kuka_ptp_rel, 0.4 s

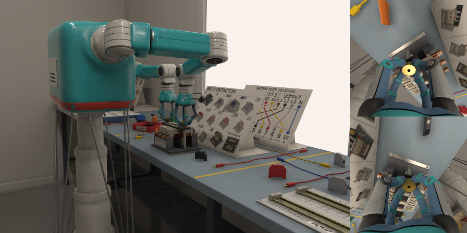R joints 84 29 -90 100 84 -73 -69, 392 -48 130, 0 0 -100, -92 39 0, 22, tips 0 -16 122, 17 0 123, 0 19 123, -17 0 122. L joints 63 35 -68 109 -110 93 98, 382 105 129, 1 0 -100, 96 27 1, 22, tips 0 18 123, 17 0 123, 0 -18 123, -18 0 123. Torso joints 537. Base. Camera -297 -1329 381, 44 88 -15, 89 -45 0

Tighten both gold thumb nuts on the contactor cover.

R: PTP_REL {A1 -1.70, A2 0.11, A3 1.56, A4 0.24, A5 -1.51, A6 -1.15, A7 47.93}
R: GRIP(7.1)
L: PTP_REL {A1 4.00, A2 1.25, A3 -5.01, A4 -0.19, A5 2.62, A6 -4.57, A7 -46.15}
L: GRIP(7.3)
L: SET_middle({middle_x 0.0, middle_y 1.2, middle_z -1.1})
SET_torso({t1 1.8})
